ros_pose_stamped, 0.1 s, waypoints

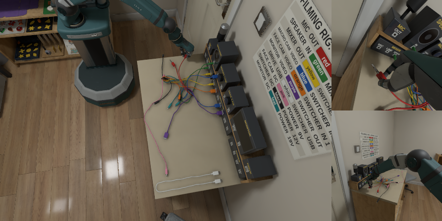R 375 639 57, 0 0 -100, 46 89 0, 2, tips 16 35 125, 16 59 125, 7 45 63. Base. Camera 1085 371 996, -37 9 -92, 15 99 4
pose: {position: {x: 0.3749, y: 0.6386, z: 0.0568}, orientation: {x: -0.238, y: -0.971, z: 0.001, w: 0.001}}
gripper: {position: 0.0022}
thumb: {thumb_x: 0.0160, thumb_y: 0.0349, thumb_z: 0.1245}
index: {index_x: 0.0156, index_y: 0.0592, index_z: 0.1254}
middle: {middle_x: 0.0069, middle_y: 0.0451, middle_z: 0.0628}
base: {forward: 0.0000, left: 0.0000, turn_left: 0.000}

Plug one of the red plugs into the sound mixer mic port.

pose: {position: {x: 0.3884, y: 0.6439, z: 0.0184}, orientation: {x: -0.312, y: -0.949, z: -0.018, w: 0.050}}
gripper: {position: 0.0000}
thumb: {thumb_x: 0.0169, thumb_y: 0.0449, thumb_z: 0.1215}
index: {index_x: 0.0166, index_y: 0.0501, index_z: 0.1226}
middle: {middle_x: 0.0069, middle_y: 0.0448, middle_z: 0.0633}
base: {forward: -0.0008, left: 0.0000, turn_left: -0.001}
